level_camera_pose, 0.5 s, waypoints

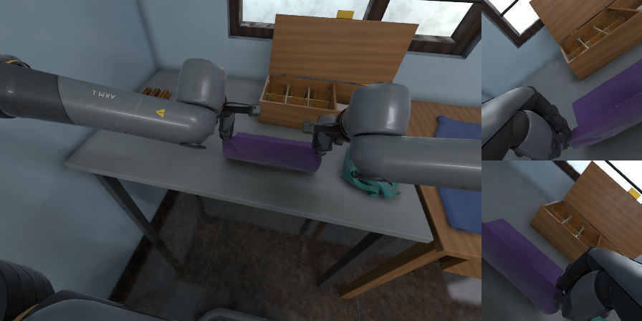R 192 378 359, -1 100 0, 13 0 99, 0, tips 18 47 121, 24 58 125, 6 51 121, -14 43 56. L -37 373 416, -1 100 0, -9 0 -100, 0, tips 16 -46 121, 24 -54 124, 6 -48 121, -14 -43 57. Base. Head 12 49. Camera 508, 0 75 66, 100 0 0
R548594340499600500513500599000t500500500i500500500m500500500r500500500 L491593354499600500491500400000t500500500i500500500m500500500r500500500 B500500500 E500500

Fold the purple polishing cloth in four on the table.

R550596348t502516492i499487495m500494497 L493595363499600500489500401000t504482491i499513494m500506497 E500499
